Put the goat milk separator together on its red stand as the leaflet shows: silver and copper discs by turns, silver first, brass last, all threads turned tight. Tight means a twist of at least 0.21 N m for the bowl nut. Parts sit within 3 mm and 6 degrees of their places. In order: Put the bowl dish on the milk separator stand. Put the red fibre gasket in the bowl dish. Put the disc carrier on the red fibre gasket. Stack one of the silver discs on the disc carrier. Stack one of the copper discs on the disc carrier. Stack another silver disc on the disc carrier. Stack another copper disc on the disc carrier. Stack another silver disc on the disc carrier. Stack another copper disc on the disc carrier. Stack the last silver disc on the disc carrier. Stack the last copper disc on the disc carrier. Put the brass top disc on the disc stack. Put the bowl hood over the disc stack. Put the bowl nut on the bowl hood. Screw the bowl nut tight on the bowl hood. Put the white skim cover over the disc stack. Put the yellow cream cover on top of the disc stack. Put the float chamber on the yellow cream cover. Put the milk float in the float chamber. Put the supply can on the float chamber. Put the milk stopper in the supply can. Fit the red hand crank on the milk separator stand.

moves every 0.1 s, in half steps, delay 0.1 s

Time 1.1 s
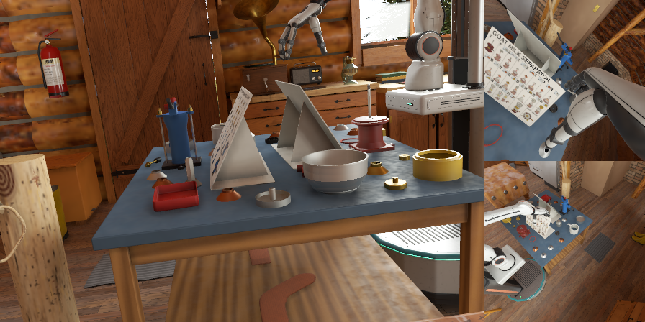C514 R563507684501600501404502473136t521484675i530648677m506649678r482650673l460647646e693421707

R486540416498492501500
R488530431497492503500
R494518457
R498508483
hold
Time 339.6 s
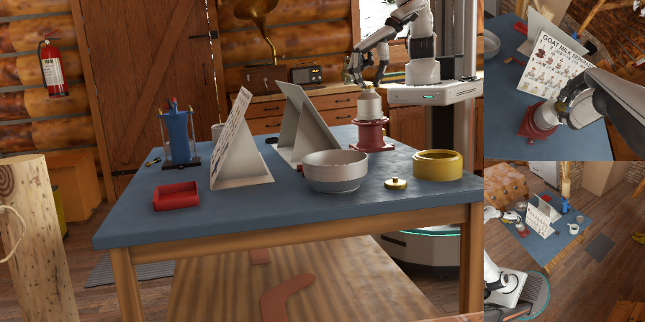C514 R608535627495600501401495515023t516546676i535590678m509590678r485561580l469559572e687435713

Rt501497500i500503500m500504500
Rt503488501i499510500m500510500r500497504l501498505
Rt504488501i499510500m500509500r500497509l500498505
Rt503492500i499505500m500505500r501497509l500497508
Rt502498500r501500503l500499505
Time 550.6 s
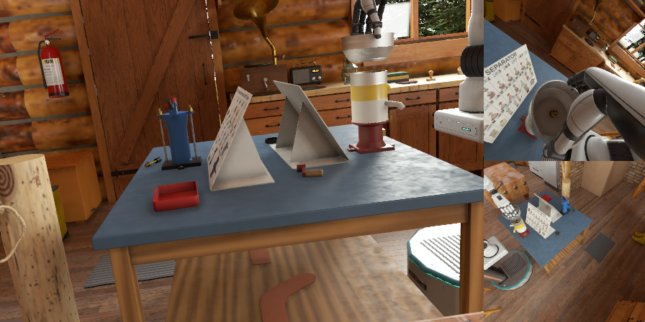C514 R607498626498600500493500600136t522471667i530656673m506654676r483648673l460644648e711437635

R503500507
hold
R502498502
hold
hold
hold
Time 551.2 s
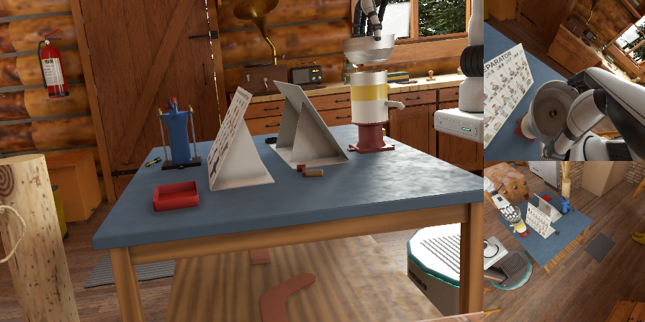C514 R608498627499600501494499600136t522471667i530656673m506654676r483648673l460644648e711437635

hold
R500500502
hold
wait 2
R498514500
R496530497502500498500
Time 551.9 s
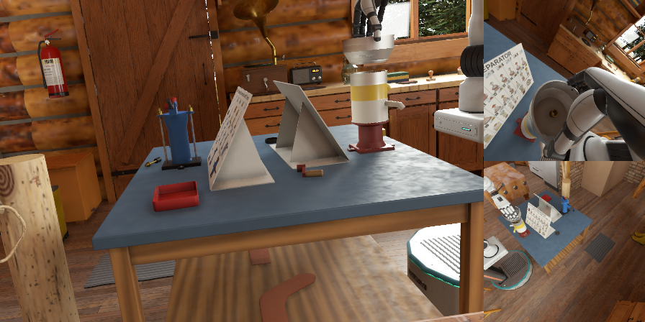C514 R608500627499600501494499600136t522471667i530656673m506654676r483648673l460644648e710437635

R496532497
R500526500t498507502i498484505m501494501r500496501l500502499
R502520502
R502516502
R500510500
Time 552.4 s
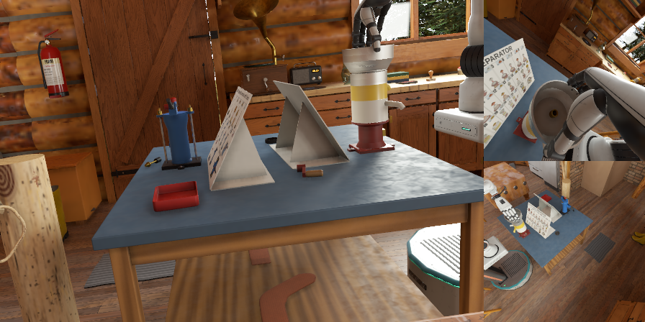C514 R607507627500600503494497600136t522471667i530656673m506654676r482647673l460645647e709437635

hold
hold
R502500502
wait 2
R502500502
hold
R504500503
R502502502t497507503i499488504m500496500r501498501
R502502502t496502501i500496501m500499500r500499500
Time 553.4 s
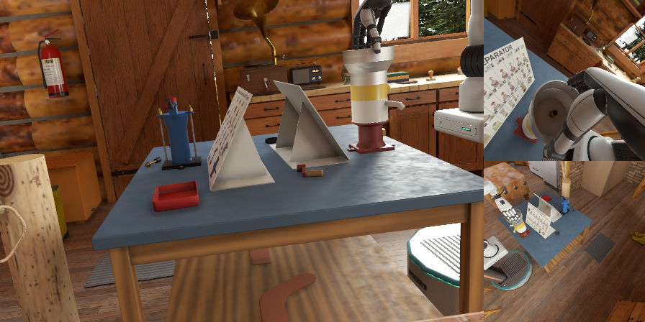C514 R607508627499600503494497600136t522470667i530656673m506654676r482647674l460646647e709437635

Rt500500499i500501500m500501500r500501500
Rt500500499i500502499m500501499r500502499l500501499
Rt500499499i500501499m500502499r500502499l500502499
Rt499498498i500501498m500502498r500502499l500504498
Rt501494497i500507495m500507495r500507496l499509495
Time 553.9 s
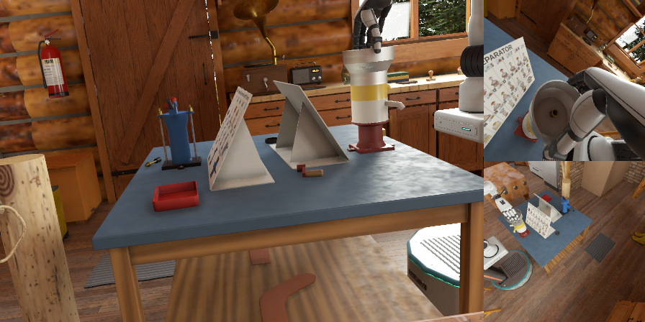C514 R607508627500600502494498600136t522468666i530659671m505656675r482649673l461645647e709437635

Rt497488493i500513490m500510491r500516490l501513491
Rt499488488i500512490m500515488r500519486l500517486
Rt500495492i500508492m500511490r500512490
Rt501501499m500507494r500509492
Rt501502504r500506495
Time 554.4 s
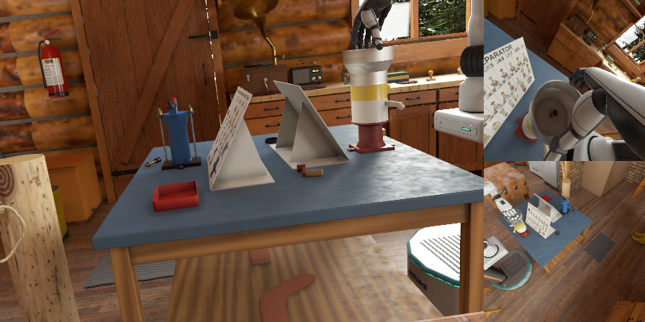C514 R607508627499600503494497600136t521456655i530674658m505674660r482671657l461662635e709437635

Rl499505496
Rr500502499
Rl499505495
Rl498506494
hold
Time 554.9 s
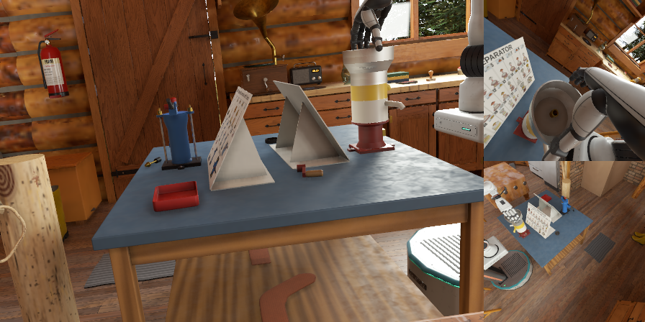C514 R607508627499600502494497600136t521457659i530674658m505674659r482675654l460666631e709437635

R502494502
R502472502l499503497
R502446502
R502420500
R497408506500502502500
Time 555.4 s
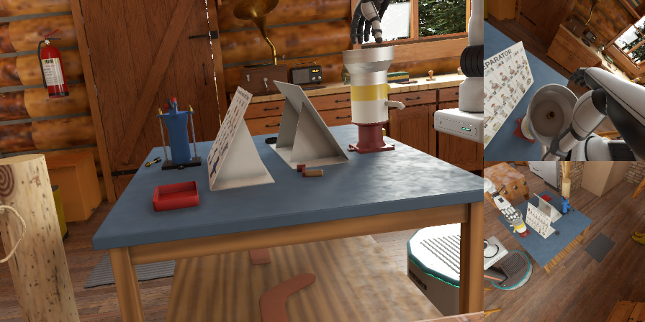C514 R607498627499600503494497600136t521457659i530674658m505674659r482675654l458671626e710437635

R473432525497504506500
R446468549494506509500
R429498564493508513500
R425510571493508517500
R427524574494508519500
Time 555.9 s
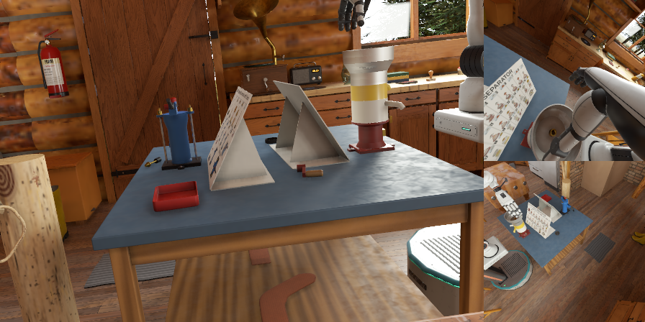C514 R592489640490599497500503600136t521457659i530674658m505675659r482675654l458671626e704438634

R433532573496508520500
R440550570497508518500
R449564566497508516500
R457574563497506514500
R460578562499506514500
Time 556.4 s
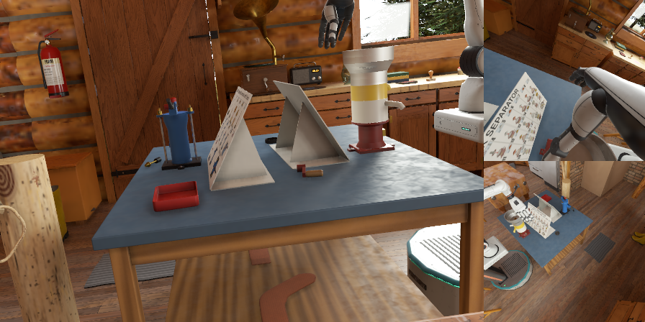C514 R576504658477597493505508600136t521457659i530674658m505675659r482675654l458671626e697439635

R462582562499508514500
R466580561499506514500
R468582563497506514500
R467580565497506514500
R467580565499508514500
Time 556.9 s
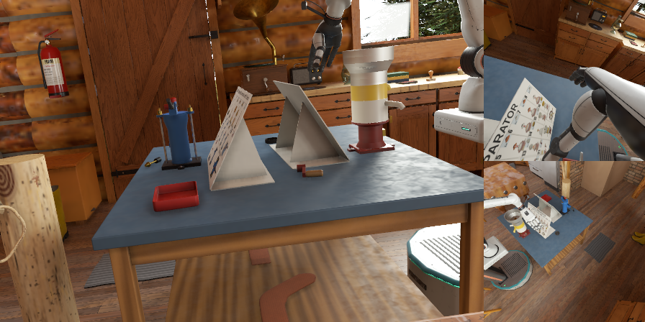C514 R567524673468594492509512599136t521457659i530674658m505675659r482675654l458671626e691440637

R470578560500508512500
R474566550500506510500
R480550539500504508500
R492526521
hold
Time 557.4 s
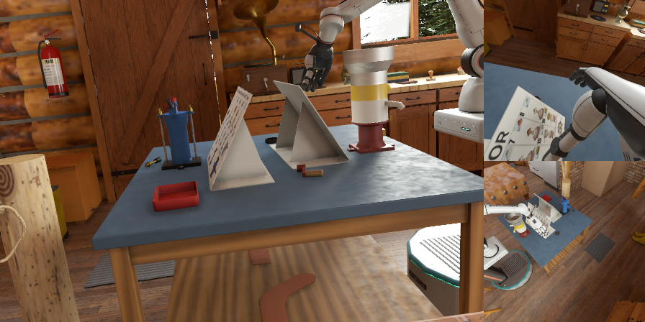C514 R559541687460591492512514598136t521457659i530674658m505675659r482675654l458671626e681443641

hold
hold
R502500500500500502500
hold
R502498500t500501501i499499502m500499501
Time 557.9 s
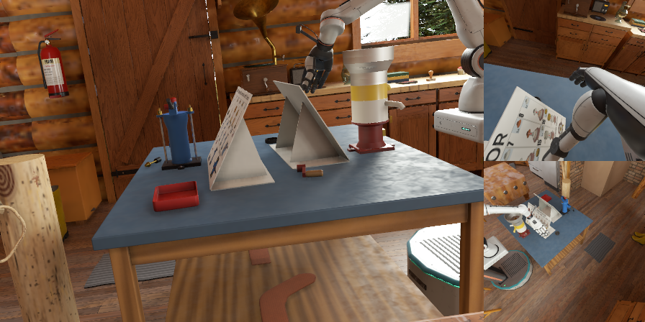C514 R559541687459591492512514598136t521457659i530674658m505675659r482675654l458671626e681443641

Rt501506505i497494507m500472506r500487505l500498502
Rt502514510i494484513m501423495r500439508l502471520
Rt499521513i493478515m502406469r502396475l507419519
Rt498520511i495480511m503428443r503409445l511395476
Rt501512506i498489505r507455438l510426438
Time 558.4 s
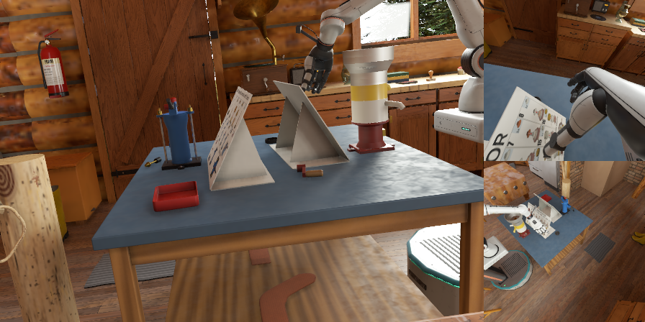C514 R559541687459591492513514598121t521476672i523655673m507581640r480580643l459605650e681443641

Rt501505502m501491479r503490468l508473449
Rm500498494r500498489
Rr500500497l501500497
Rr499500498l501500497
Rr500500498
Rt500502501i500492502l500501496
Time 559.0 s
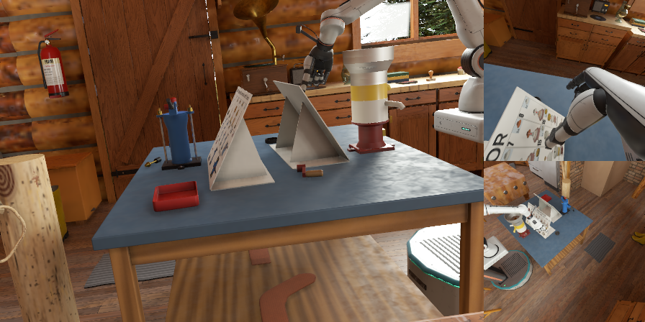C514 R559541687459591493512514598099t522484675i522648676m508561606r486557594l470555588e681443641

Rt500508502i500486502
R502496500t500512501i500484501
Rt500513501i500489500l500500499
Ri500489500
Ri500489500
